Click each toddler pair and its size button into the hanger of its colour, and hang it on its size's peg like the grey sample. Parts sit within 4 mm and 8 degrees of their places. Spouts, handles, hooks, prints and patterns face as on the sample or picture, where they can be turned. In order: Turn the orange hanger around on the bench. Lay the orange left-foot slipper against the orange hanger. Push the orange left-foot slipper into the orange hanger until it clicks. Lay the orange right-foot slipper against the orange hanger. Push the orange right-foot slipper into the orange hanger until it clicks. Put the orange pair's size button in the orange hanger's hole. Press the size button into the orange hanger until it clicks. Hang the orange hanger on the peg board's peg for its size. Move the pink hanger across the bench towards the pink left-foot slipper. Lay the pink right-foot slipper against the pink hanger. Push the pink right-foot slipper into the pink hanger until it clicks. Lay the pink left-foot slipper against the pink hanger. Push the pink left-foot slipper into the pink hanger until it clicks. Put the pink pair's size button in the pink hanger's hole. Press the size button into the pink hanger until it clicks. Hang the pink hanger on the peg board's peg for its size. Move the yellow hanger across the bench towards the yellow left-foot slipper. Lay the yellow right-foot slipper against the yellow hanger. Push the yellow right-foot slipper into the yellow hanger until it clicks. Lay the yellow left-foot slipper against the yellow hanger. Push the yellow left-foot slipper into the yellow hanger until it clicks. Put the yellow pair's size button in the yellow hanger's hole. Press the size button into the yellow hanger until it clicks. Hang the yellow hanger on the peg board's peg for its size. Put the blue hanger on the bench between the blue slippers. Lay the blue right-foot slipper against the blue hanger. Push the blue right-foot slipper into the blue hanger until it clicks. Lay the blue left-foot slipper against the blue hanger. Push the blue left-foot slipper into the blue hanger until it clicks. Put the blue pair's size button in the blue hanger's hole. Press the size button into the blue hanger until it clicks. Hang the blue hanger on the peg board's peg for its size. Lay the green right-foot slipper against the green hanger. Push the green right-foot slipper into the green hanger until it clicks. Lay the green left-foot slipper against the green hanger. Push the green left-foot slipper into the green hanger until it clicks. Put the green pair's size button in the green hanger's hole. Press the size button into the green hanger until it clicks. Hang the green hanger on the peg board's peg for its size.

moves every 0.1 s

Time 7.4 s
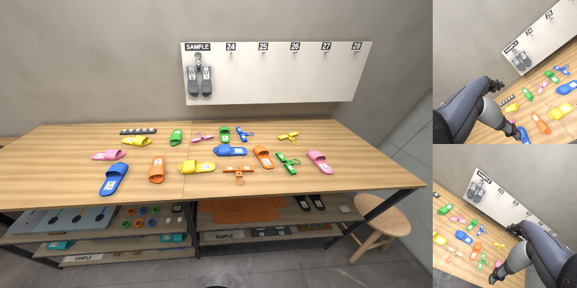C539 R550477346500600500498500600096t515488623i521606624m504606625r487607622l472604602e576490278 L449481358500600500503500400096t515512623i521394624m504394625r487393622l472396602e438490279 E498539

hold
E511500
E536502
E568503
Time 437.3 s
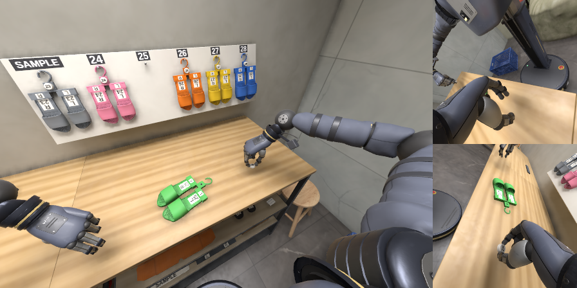C540 R539615352507600500401507490007t514532625i515564625m506544566r490542559l479541553e615553303 L412615280502599510403500525039t515480624i524426626m506426625r490460566l479461560e363562211 E478540

R499500500 B500500467
L500500499 B500500474
B500500480
L499500499 B500500486
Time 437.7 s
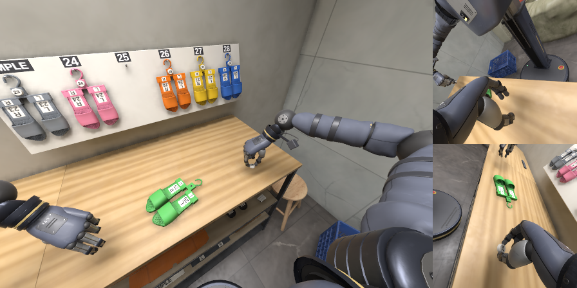C540 R539615352507600500401507490007t514532625i515564625m506544566r490542559l479541553e614553304 L412615280502599510403500525039t515480624i524426626m506426625r490460566l479461560e363562211 E478540

R499499500 B500500492
hold
R499500500
hold
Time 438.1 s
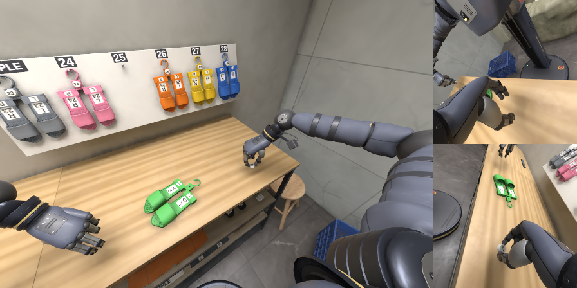C540 R539615352507600500401507490007t514532625i515564625m506544566r490542559l479541553e615552304 L412615280502599510403500525039t515480624i524426626m506426625r490460566l479461560e363562211 E478540

hold
R491498498499495501500
R481496495498488502500
R472494493498481504500
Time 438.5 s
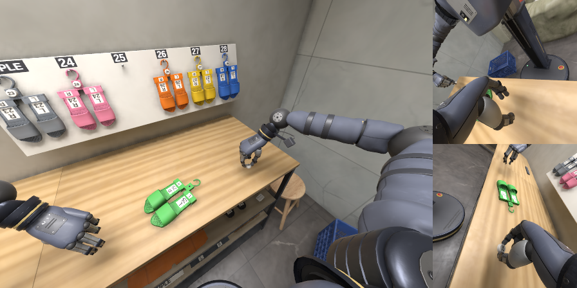C540 R533614351505600499403505478007t514532625i515564625m506544566r490542559l479541553e612552307 L412615280502599510403500525039t515480624i524426626m506426625r490460566l479461560e363562211 E478540

R467493493497475505500
R463493492497469506500
R462493491497465508500i501492498r500500501l500499501e461498531
R462495491498464509500t501508498i501490498
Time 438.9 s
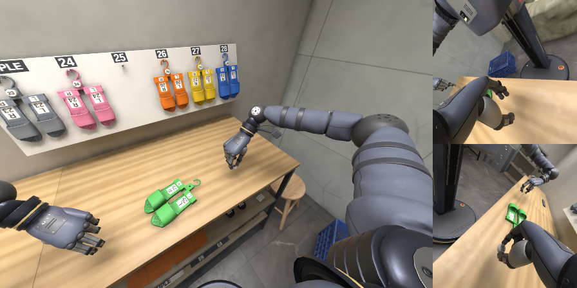C540 R517611347496600495424494436007t514532625i515564626m506544566r490542559l478540554e598552319 L412615280502599510403500525039t515480624i524426626m506426625r490460566l479461560e363562211 E478540

R463497491499464509500t501509498i501489497m500500499r500500499l500500499
R465500491500463509500t501510498i502488497m500500498r500501498
R466502492501463510500t501512497i502488496e452507521
R465505492502464511500t501514496i502487496m500501498r500501498l500501498e451505518
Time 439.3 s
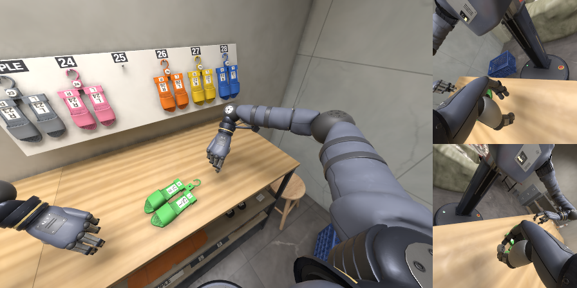C540 R501612343485598490471486405007t514532625i515563625m507544564r490543558l478541552e578555330 L412615280502599510403500525039t515480624i524426626m506426625r490460566l479461560e363562211 E478540

R464507491503464511500
R463510491504465511500t501510497i501491497
R463512491505466511500t501507498i501494498l501500501
R465511492505470510500m500499502r500499501e456505503
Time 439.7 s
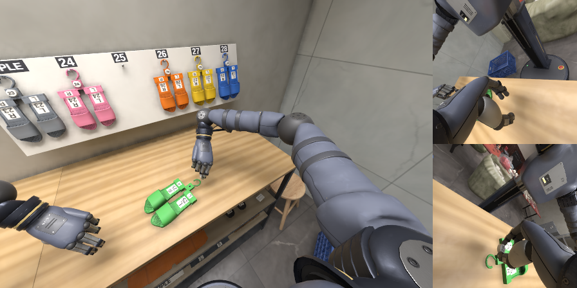C540 R486615340476596486518491402008t514532625i515563625m507545563r490543556l478542551e557559334 L412615280502599510403500525039t515480624i524426626m506426625r490460566l479461560e363562211 E478540

R468510492505475509500r500499502l501499502e461502501
R475508494504482507500m500499503r500499502
R482506495503489504500
R491503498501495502500
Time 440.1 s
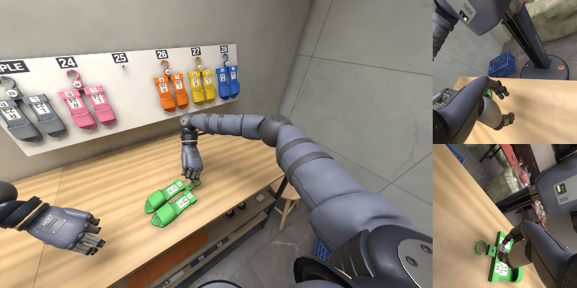C540 R475619337471594484546499411007t515532625i515564625m507544566r490542559l479541553e544560334 L412615280502599510403500525039t515480624i524426626m506426625r490460566l479461560e364562211 E478540

hold
R500500500
hold
R500501499500499500500
